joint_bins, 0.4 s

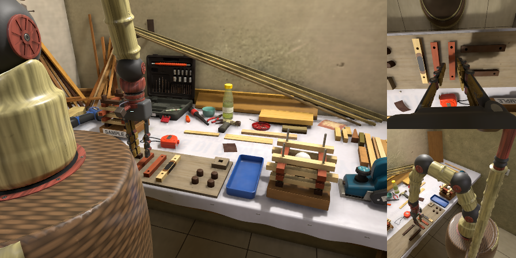R joints 7 24 43 98 -2 16 12, 496 -58 66, -1 -1 -100, 29 96 -1, 33. Torso joints 415. Base. Camera -325 -288 503, 92 6 -40, 5 -100 -3

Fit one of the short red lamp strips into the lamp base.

127 129 128 127 128 128 129 64 128 128 128 128
